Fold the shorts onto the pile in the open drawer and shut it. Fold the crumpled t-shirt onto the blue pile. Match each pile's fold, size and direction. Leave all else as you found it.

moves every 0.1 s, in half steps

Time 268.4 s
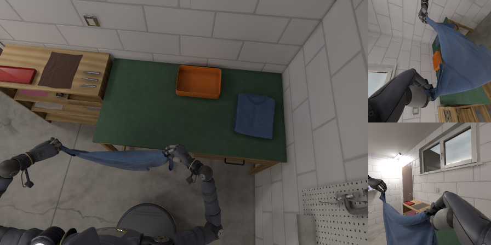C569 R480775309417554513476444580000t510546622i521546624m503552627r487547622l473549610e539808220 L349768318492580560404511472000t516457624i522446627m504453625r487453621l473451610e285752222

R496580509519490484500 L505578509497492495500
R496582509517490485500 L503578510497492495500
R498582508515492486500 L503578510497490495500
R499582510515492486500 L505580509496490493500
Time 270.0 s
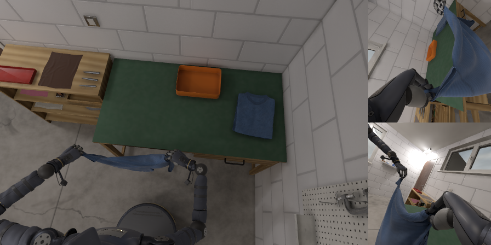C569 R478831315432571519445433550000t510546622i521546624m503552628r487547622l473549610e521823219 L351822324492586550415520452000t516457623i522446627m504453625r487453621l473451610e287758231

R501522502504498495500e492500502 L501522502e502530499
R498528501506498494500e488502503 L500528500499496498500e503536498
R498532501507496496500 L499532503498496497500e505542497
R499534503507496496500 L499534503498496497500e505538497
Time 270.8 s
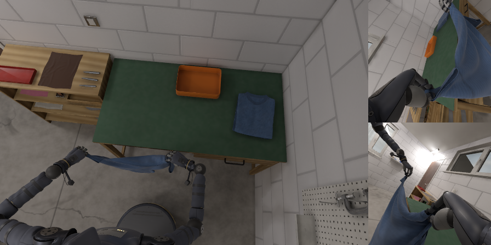C569 R477848317437574523437434540000t510547622i521546624m503552628r487547622l473549610e516825222 L352838325492588547419522445000t516457623i522446627m504453625r487453621l473451610e290776230

R499572505512494488500 L503572505497492495500e525576487
R499556505511494491500 L500558504498492497500e525564487
R499542503508496493500 L501540502498494497500e521548488
R500526500504498495500 L501524502e514532492
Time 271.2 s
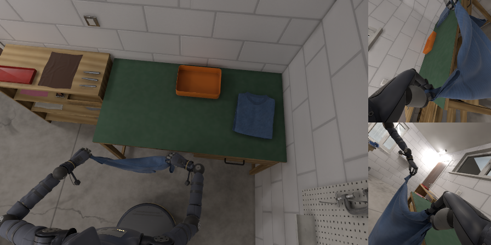C569 R477861318441576526431435532000t510547622i521546624m503552628r487547622l473549610e513825225 L352851326493589545423523440000t516457623i522446627m504453625r487453621l473451610e295790228

L502510499500498500500e507516496
R500500500 Le502504499
hold
hold
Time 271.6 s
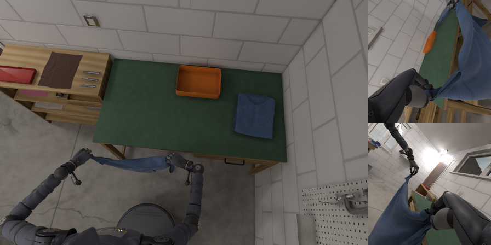C569 R477863318441577526430436531000t510547622i521546624m503552628r487547622l473549610e513826226 L352852326492589544424523440000t516457623i522446627m504453625r487453621l473451610e296792227

hold
hold
hold
hold
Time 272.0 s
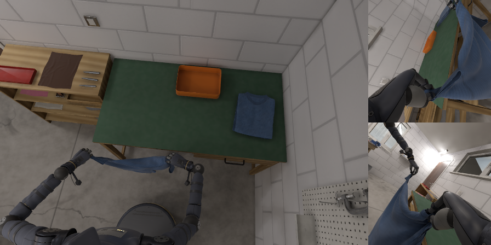C569 R477863318442577526430436531000t510547622i521546624m503552628r487547622l473549610e513826226 L352852326492589544424523440000t516457623i522446627m504453625r487453621l473451610e296792227

hold
hold
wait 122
L497494499499496491500e499500494
L496488500498494480500e498500489
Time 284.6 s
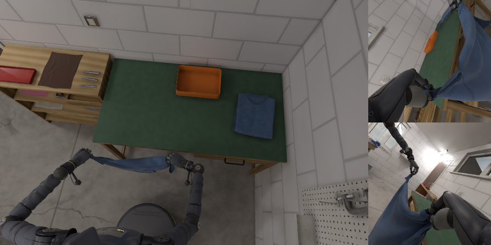C569 R477863318441577526430436531000t510547622i521546624m503552628r487547622l473549610e513826226 L352852326494590544425525439000t516457623i522446627m504453625r487453621l473451610e296792227

L494488501497492479500e499502487
L496488500497490479500e501504486
L497488499498490478500e501506486
L497488499498490478500e501508486
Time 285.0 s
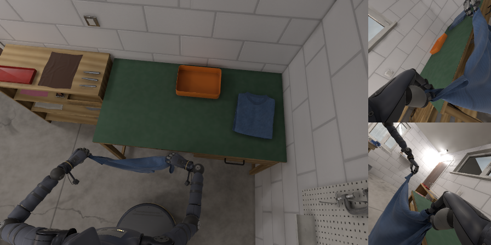C569 R477863318441577526430436531000t510547622i521546624m503552628r487547622l473549610e513825226 L352849326508590542436537433000t516457623i522446627m504453625r487453621l473451610e296792224

L497488499498490478500e503510486
L497488499498490478500
L497490499498488478500
L497490499497488479500
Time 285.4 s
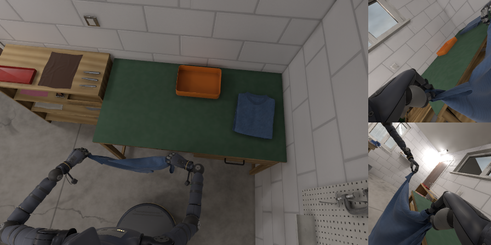C569 R477863318442577526430436531000t510547622i521546624m503552628r487547622l473549610e513826226 L352847326520589542449546427000t516457623i522446627m504453625r487453621l473451610e296793221

L497490499496488477500
L497490502497488476500
L497492499497488476500
L499490498497486476500e495492496
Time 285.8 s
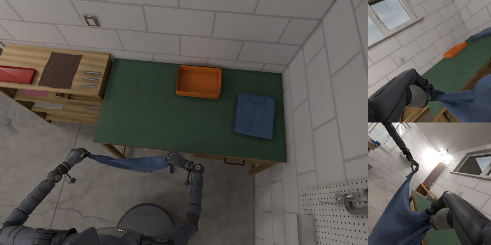C569 R477863318442577526430436531000t510547622i521546624m503552628r487547622l473549610e513826226 L352845326532585542465552422000t516457623i522446627m504453625r487453621l473451610e295792220

L499492498497484476500e501504490
L497492499497484476500e509518480
L499492498499484475500e513524478
L499492498499484475500e513524478
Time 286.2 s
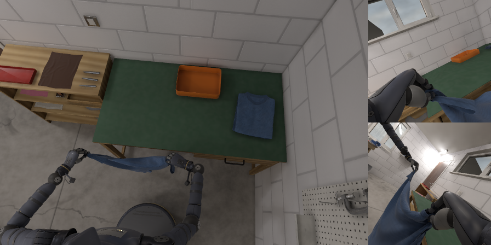C569 R477863318441577526430436531000t510547622i521546624m503552628r487547622l473549610e513825226 L352843326542579545485555418000t516456623i522446627m504454625r487453621l473451610e296794217

L497494499496484474500
L497496499495482473500
L497498499497480472500e517526478
L497496499497480472500
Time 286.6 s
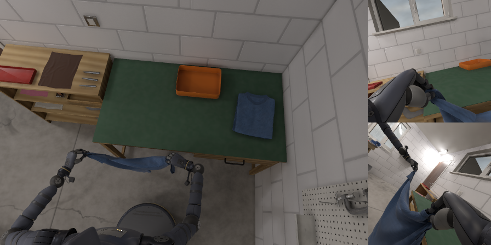C569 R477863318442577526430436531000t510547622i521546624m503552628r487547622l473549610e513825226 L352842327550571549506554416000t516456623i522446627m504454625r487453621l473451610e299799212

L498496497497480472500
L499496498497480472500
L501500497496480470500e519526481
L499498498496478470500
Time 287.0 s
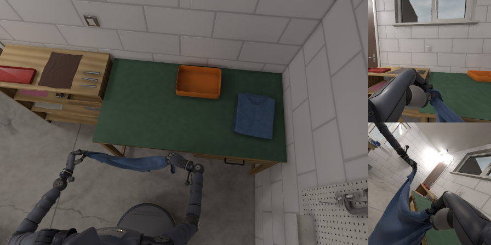C569 R477863318441577526430436531000t510547622i521546624m503552628r487547622l473549610e513826226 L352841326558559556533546418000t517456623i522445627m504454625r487453621l473451610e302804208

L499498498496478470500e524526481
L501500497494480471500
L501502497494480471500
L499500498494480471500e526526485
